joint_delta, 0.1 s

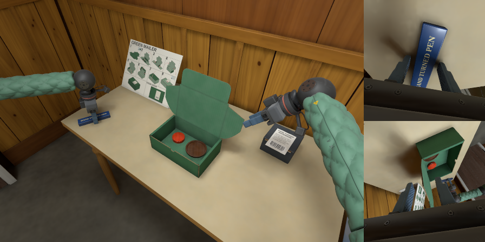R joints 104 43 -97 74 -40 81 -54, 906 -216 205, -15 67 -73, -98 2 22, 44. L joints 99 69 -100 108 93 -92 10, 703 461 15, -9 4 -100, -48 -88 0, 56. Torso joints 460. Base. Camera 361 -347 697, 57 45 -69, 60 -80 -2

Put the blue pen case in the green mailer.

L500500500499501500499474
